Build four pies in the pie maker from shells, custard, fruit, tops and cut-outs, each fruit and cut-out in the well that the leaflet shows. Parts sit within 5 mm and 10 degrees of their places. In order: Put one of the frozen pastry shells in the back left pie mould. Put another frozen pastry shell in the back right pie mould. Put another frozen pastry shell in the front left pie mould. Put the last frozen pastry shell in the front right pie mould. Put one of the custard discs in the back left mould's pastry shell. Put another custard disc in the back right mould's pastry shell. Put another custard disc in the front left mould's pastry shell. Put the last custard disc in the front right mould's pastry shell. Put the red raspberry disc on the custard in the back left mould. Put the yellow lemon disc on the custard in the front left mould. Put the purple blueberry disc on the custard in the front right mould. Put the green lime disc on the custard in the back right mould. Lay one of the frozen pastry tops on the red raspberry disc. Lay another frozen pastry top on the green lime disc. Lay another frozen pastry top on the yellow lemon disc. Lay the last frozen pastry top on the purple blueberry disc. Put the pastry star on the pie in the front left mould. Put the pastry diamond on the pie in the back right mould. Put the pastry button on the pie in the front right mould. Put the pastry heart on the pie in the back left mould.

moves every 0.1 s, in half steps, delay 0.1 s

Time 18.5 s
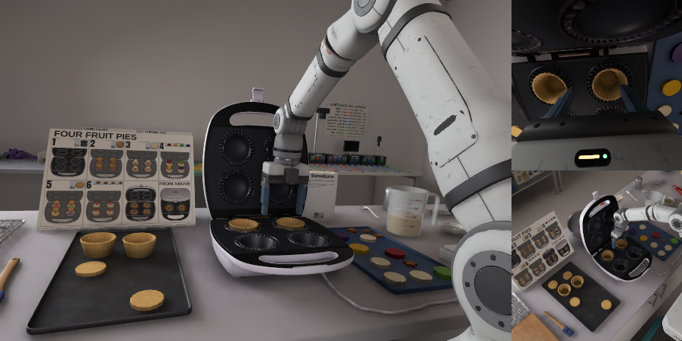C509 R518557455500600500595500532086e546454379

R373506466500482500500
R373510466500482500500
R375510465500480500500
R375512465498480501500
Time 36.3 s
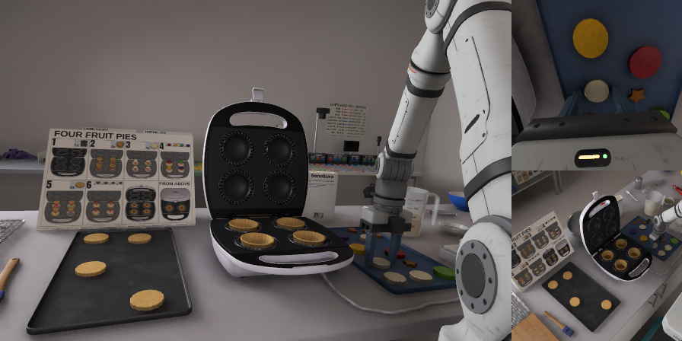C509 R581580440500600500595500530056e575452379

hold
R500500500
hold
hold
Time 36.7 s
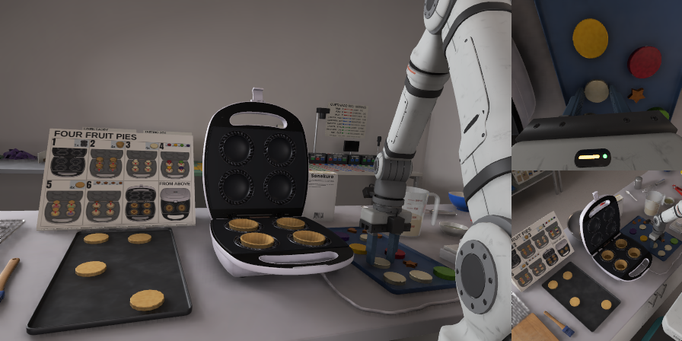C509 R581580440501600500595500530045e574452379

R500500500
R500500500500500500496
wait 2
R498478501
R494454501501498502500
R480428504
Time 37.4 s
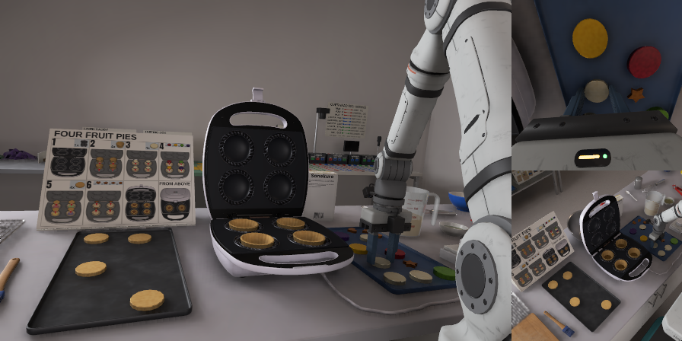C509 R581579440500600500595500530045e574451378

R460418510
R429426520
R403444527
R385468532
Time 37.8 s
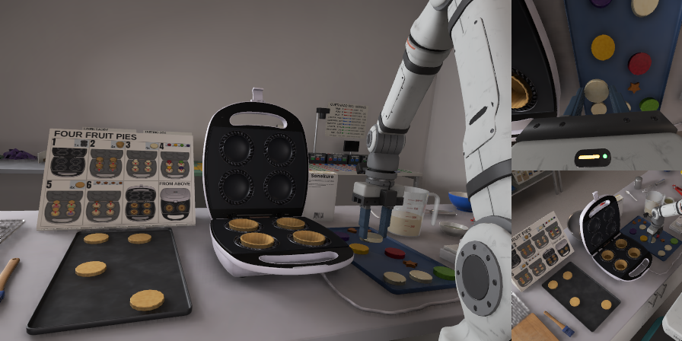C509 R572563442500600500595500531045e570446370

R376486530
R371494526
R370494520
R370496511
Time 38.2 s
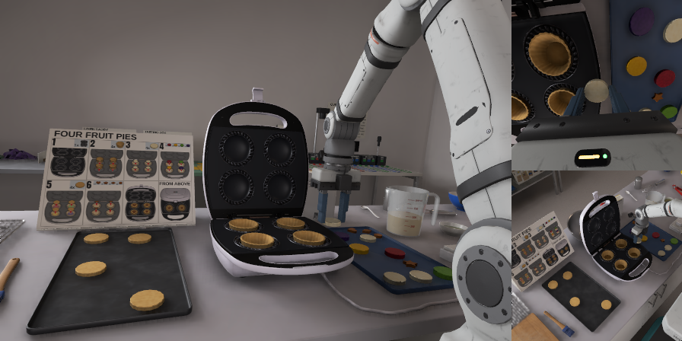C509 R547558448501600500595499531045e560448372

R369496505499498503500
R368496498
R372496494
R384498492501500502500
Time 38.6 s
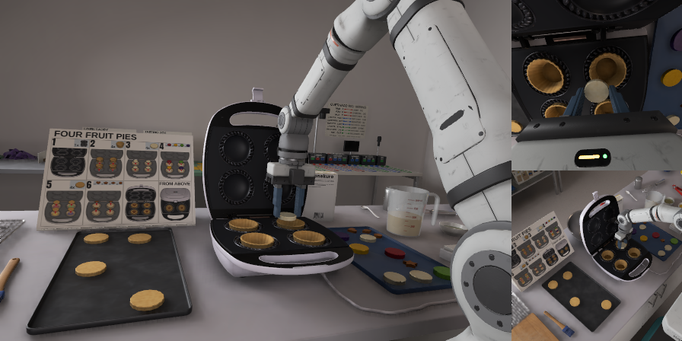C509 R520557449500600500595500531045e548451375

R400502492
R431510494
R460514497
R483510498
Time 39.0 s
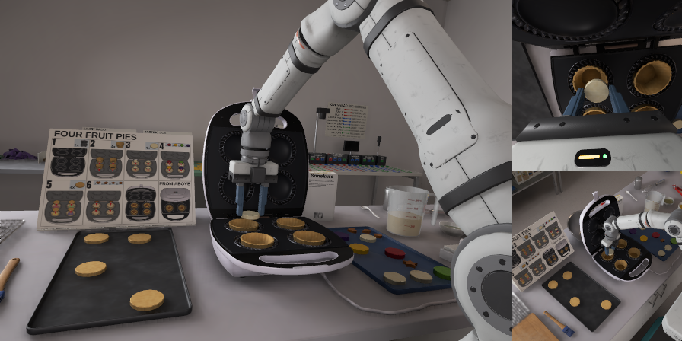C509 R499558447500600500595500531045e538455376

hold
R500500500
hold
hold
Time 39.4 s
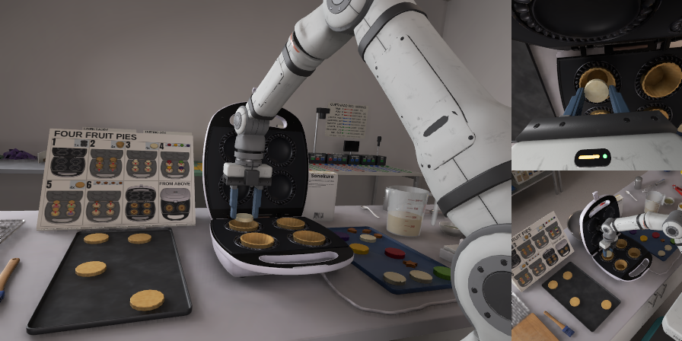C509 R497559447499600500595500531045e537456377

hold
R501508502
R503516505499500498500
R501518506
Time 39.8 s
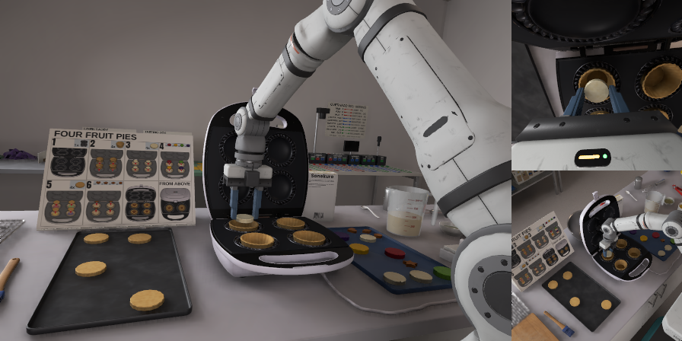C509 R497561447500600500595500531045e537456377

R499512503500500500511
R500506500
hold
hold
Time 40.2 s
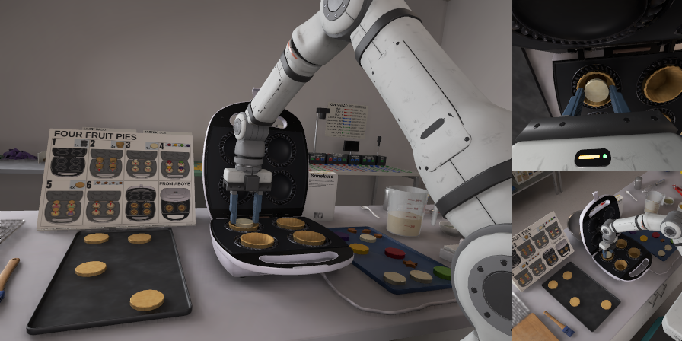C509 R497563448500600500595500531051e536457378

hold
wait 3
R510486497
R526474493
R558474485
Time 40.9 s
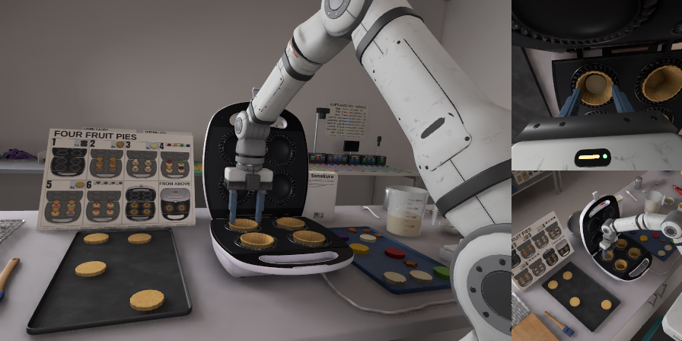C509 R498561447500600500595500531056e537457378

R590482477
R613490474
R624496470501500497500
R626500469
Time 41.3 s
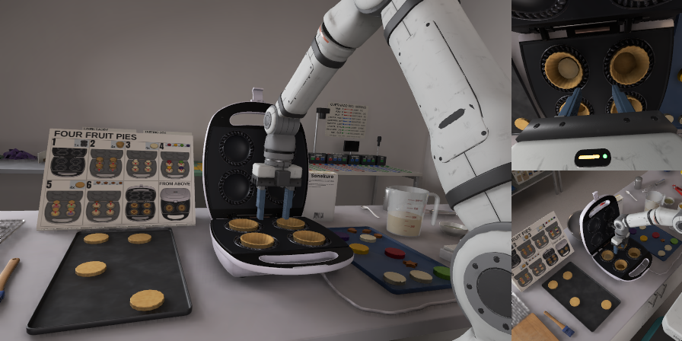C509 R517558443499600500595500531056e546450372

R626502469
R628502468
R628502468500502500500
R626502469
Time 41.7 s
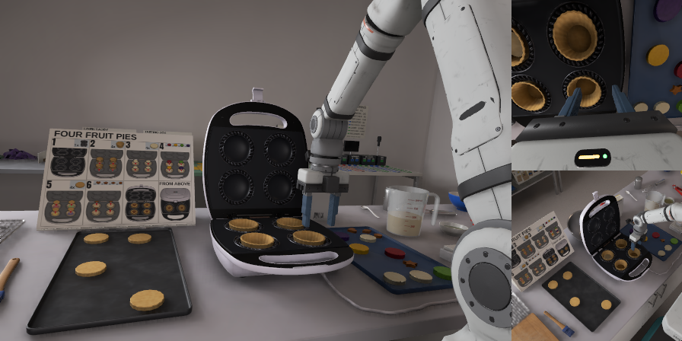C509 R544559437500600500595500531056e558444366

R626502469
R627502471
R627504471
R627512471
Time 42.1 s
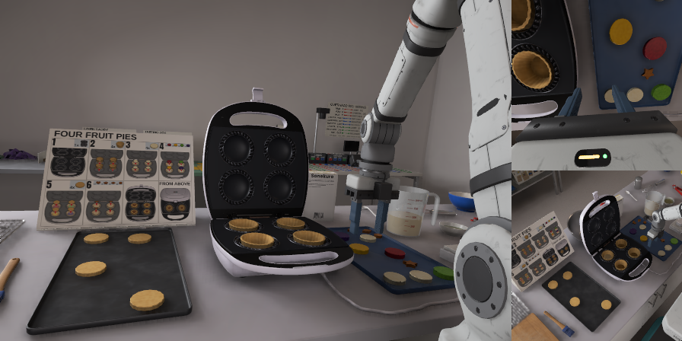C509 R570559430499600501595500531056e568441360

R622522469
R604538474
R578550481
R545550492
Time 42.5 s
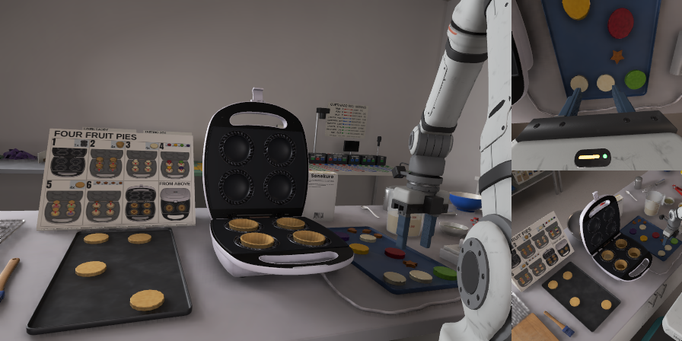C509 R594565425499600500595501531056e577441360

R521542498
R506524499501502497500
hold
hold
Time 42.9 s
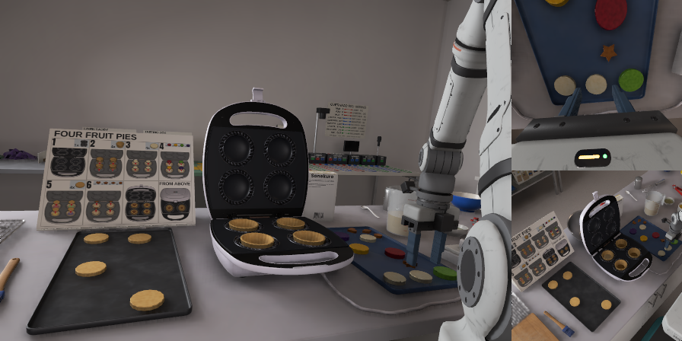C509 R598572424500600501595500530056e581444365

R500500500
R500504500
R497514499498500501500
R497526499
